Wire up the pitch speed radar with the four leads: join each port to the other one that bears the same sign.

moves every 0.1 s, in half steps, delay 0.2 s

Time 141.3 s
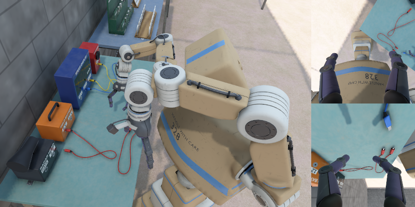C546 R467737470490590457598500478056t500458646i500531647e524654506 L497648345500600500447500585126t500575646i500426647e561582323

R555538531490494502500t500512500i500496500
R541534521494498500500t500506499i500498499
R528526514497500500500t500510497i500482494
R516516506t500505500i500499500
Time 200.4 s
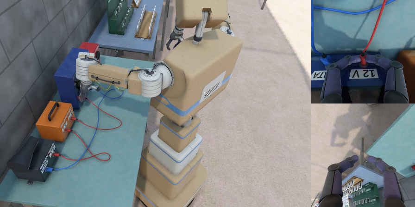C546 R543710590488597521412500452022t500480646i500519647e598626592 L410751493479598502489500401006t500512628i500489629e438656445

L503496497
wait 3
Li500529476
Lt500491494i500516490
Lt500501500i500501500
Lt500502500i500499500
Lt500504500i500497500
Lt500506501i500494500
Lt500506501i500493500
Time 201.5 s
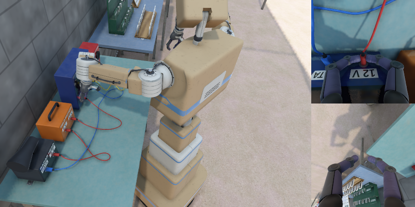C546 R543710590488597521412500452022t500480646i500519647e598626592 L410750493479598502489500401010t500514629i500487630e438656446

L501498499t500503500i500495500
Lt500501500i500498500
L504490498
L508478497
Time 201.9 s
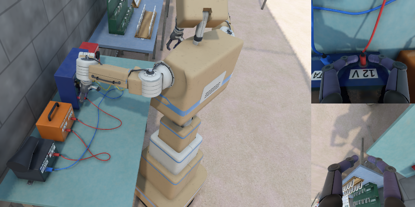C546 R543710590488597521412500452022t500480646i500519647e598626592 L410750493479598502489500401023t500520629i500480630e438656446

L511464497i500501500
L514452496
L532434497500506500500
Re497500500 L561420493500518500500e492444479
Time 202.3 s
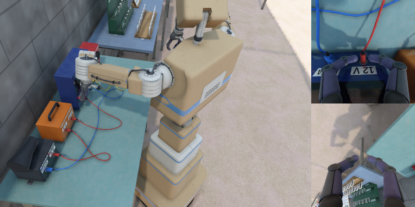C546 R543710590488597521412500452022t500480646i500519647e598626592 L411747492479598502489500401023t500520630i500480630e437654444

L589420489500530497500e496428478
L611432485498538496500t500501500i500498500e502430486
L614448485497542497500t500513502i500486502e507438495
L608462485499540499500t500515504i500485504e509450502
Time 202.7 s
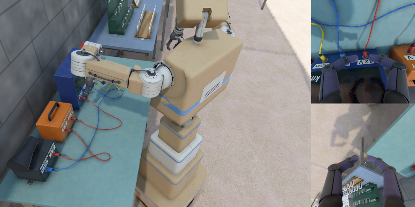C546 R543710590488597521412500452022t500480646i500519647e598626592 L423732492479598505478501403023t500520630i500481630e435643439

L584472487498532496500t500511503i500488503e510466509
L562480491498522496500
L538488494500514497500
L518494495499506499500
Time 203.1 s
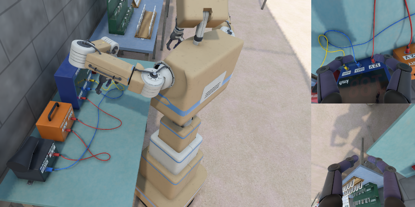C546 R543710590488597521412500452022t500480646i500519647e598626592 L444724489482598510453500412050t500534633i500468634e437632439

L506498497
hold
hold
hold
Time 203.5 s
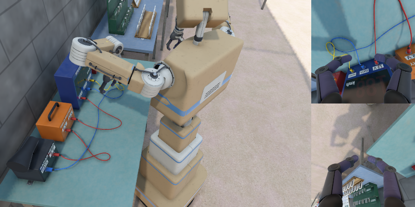C546 R543710590488597521412500452022t500480646i500519647e598626592 L448722489483598510447500415052t500535633i500466634e438631440

hold
hold
hold
hold
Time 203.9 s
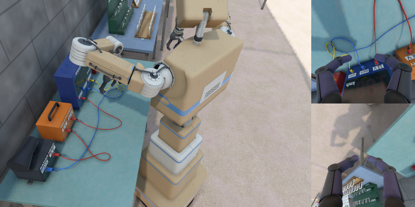C546 R543710590488597521412500452022t500480646i500519647e598626592 L449723489483598510447500415052t500535633i500466634e438631440

hold
hold
hold
hold
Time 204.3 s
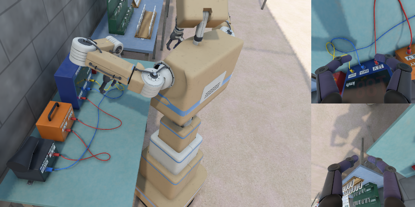C546 R543710590488597521412500452022t500480646i500519647e598626592 L449723489483598510447500415052t500535633i500466634e438631440

done
